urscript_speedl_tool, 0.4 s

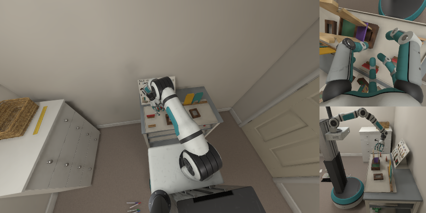R 10 883 581, 48 84 -26, -71 54 45, 32, tips 0 -30 146, 57 -18 147, 12 17 147, -12 17 147, -57 -18 147. Base. Camera 1050, 0 82 58, 100 0 0

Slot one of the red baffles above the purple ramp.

speedl(in_tool([-0.152, 0.057, -0.002, -0.72, 0.79, 0.83]), a=5)
rq_move(203)
set_thumb([0.000, 0.000, 0.000])
set_index([0.000, 0.000, 0.000])
set_middle([0.000, 0.000, 0.000])
set_ring([0.000, 0.000, 0.000])
set_little([0.000, 0.000, 0.000])
set_base([0.000, 0.000, 0.000])
